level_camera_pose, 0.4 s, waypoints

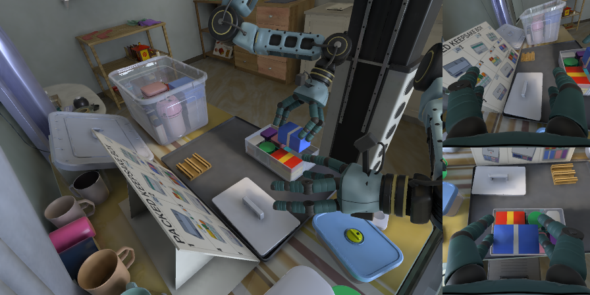R 150 385 524, -52 76 -39, -60 0 80, 68, tips 19 -43 131, 19 42 132, -19 45 130, -19 -46 131. L 100 336 296, -80 28 54, 60 28 75, 112, tips 19 66 131, 19 -66 131, -19 -66 131, -19 66 131. Base. Camera 513, -8 63 77, 99 12 0
R537596381448576461440500580068t500500500i500500500m500500500r500500500 L525584324420528554560528575112t500500500i500500500m500500500r500500500 B500500500

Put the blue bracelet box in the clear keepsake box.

R541597379449577461440500580069m500486500r500515499 L525584324420527554560528575112
